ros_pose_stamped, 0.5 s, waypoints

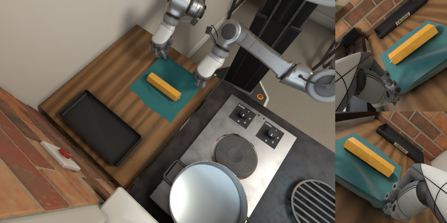R 413 -377 907, 0 0 -100, 98 -18 0, 0, tips 17 39 135, 25 50 134, 5 50 135, -11 51 132. L 447 -177 906, 0 0 -100, -98 19 0, 0, tips 17 -41 135, 26 -51 135, 5 -52 136, -11 -51 132. Base. Camera 891 -66 1620, -33 -20 -92, -52 85 0
right_pose: {position: {x: 0.4127, y: -0.3773, z: 0.9072}, orientation: {x: 0.769, y: 0.639, z: 0.000, w: 0.002}}
right_gripper: {position: 0.0000}
right_thumb: {thumb_x: 0.0166, thumb_y: 0.0392, thumb_z: 0.1346}
right_index: {index_x: 0.0253, index_y: 0.0503, index_z: 0.1343}
right_middle: {middle_x: 0.0055, middle_y: 0.0500, middle_z: 0.1345}
right_ring: {ring_x: -0.0114, ring_y: 0.0512, ring_z: 0.1316}
left_pose: {position: {x: 0.4466, y: -0.1766, z: 0.9061}, orientation: {x: -0.637, y: 0.771, z: -0.001, w: 0.002}}
left_gripper: {position: 0.0000}
left_thumb: {thumb_x: 0.0168, thumb_y: -0.0406, thumb_z: 0.1354}
left_index: {index_x: 0.0262, index_y: -0.0513, index_z: 0.1347}
left_middle: {middle_x: 0.0052, middle_y: -0.0521, middle_z: 0.1355}
left_ring: {ring_x: -0.0111, ring_y: -0.0512, ring_z: 0.1315}
base: {forward: 0.0000, left: 0.0000, turn_left: 0.000}

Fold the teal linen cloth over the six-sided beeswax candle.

right_pose: {position: {x: 0.4333, y: -0.3807, z: 0.9325}, orientation: {x: 0.763, y: 0.646, z: -0.009, w: -0.011}}
right_thumb: {thumb_x: 0.0196, thumb_y: 0.0671, thumb_z: 0.1236}
right_index: {index_x: 0.0207, index_y: 0.0378, index_z: 0.1279}
right_middle: {middle_x: 0.0058, middle_y: 0.0439, middle_z: 0.1310}
left_pose: {position: {x: 0.4669, y: -0.1798, z: 0.9303}, orientation: {x: -0.647, y: 0.762, z: 0.012, w: -0.007}}
left_thumb: {thumb_x: 0.0207, thumb_y: -0.0711, thumb_z: 0.1225}
left_index: {index_x: 0.0206, index_y: -0.0376, index_z: 0.1282}
left_middle: {middle_x: 0.0054, middle_y: -0.0437, middle_z: 0.1306}
base: {forward: 0.0000, left: -0.0001, turn_left: 0.000}
